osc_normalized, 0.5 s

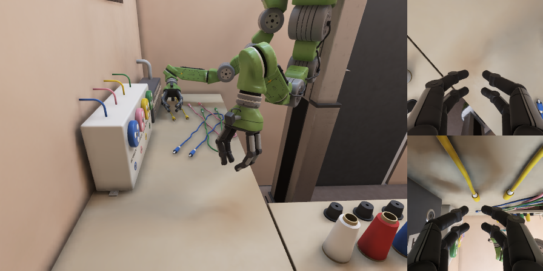R 575 -66 60, -4 86 -52, -100 -5 0, 22, tips 18 -19 147, 18 19 146, -18 19 146, -18 -19 146. L 381 543 137, 17 20 -96, 73 -68 -1, 24, tips 18 20 146, 18 -20 147, -18 -20 147, -18 20 146. Base. Camera 507 1030 474, -8 -88 -47, -100 8 2

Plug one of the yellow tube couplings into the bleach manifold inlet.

[0.004, 0.024, -0.193, -0.013, -0.006, -0.013, 0.82, 0.000, -0.016, 0.012, 0.000, 0.033, 0.020, 0.000, 0.033, 0.019, 0.000, -0.033, 0.019, 0.000, 0.000, 0.000, 0.000, 0.000, 0.000, 0.62, 0.000, 0.000, 0.000, 0.000, 0.000, 0.000, 0.000, 0.000, 0.000, 0.000, 0.000, 0.000, 0.000, 0.000, 0.000]
